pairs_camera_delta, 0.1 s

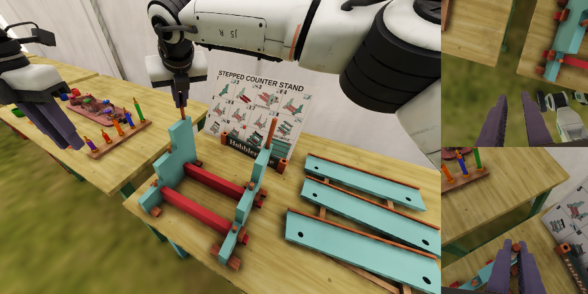R -125 -140 499, -19 27 94, 93 -24 26, 10. L -352 -10 373, -1 73 69, 100 7 -6, 23. Base. Head 3 43. Camera 532, 0 -73 -69

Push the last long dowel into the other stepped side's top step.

R: position x=+0 y=-1 z=-1 rotation rx=+0.1 ry=+0.0 rz=+0.1 grip=+13 | L: position x=+0 y=+0 z=+0 | base forward=+0 left=+0 turn_left=+0.0 | head pan=+0.1 tilt=+0.0
